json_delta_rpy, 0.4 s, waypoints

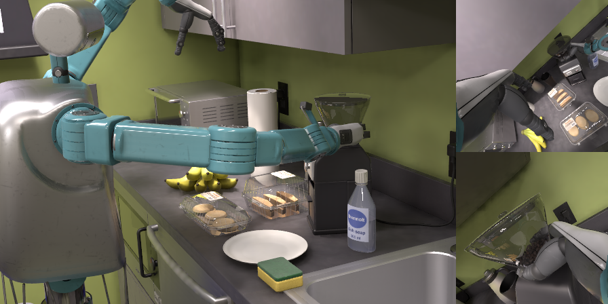R 699 -169 247, 36 91 -20, 93 -37 0, 59, tips 16 12 124, 21 89 125, 5 84 125. L 409 29 466, 0 0 -100, -100 0 0, 96, tips 15 12 123, 21 -106 124, 4 -106 125. Camera -180 -1536 632, 37 89 -26, 92 -40 -5

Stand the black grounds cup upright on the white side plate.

{"right": {"position": {"x": -6.6, "y": -0.2, "z": -0.4}, "rotation": {"roll": -0.8, "pitch": 0.3, "yaw": 14.1}, "grip": 0.46, "thumb": {"thumb_x": 1.3, "thumb_y": 21.9, "thumb_z": -2.7}, "index": {"index_x": 1.1, "index_y": -10.9, "index_z": 1.0}, "middle": {"middle_x": -0.5, "middle_y": -9.5, "middle_z": -1.8}}, "left": {"position": {"x": -0.4, "y": 0.3, "z": 0.1}}}
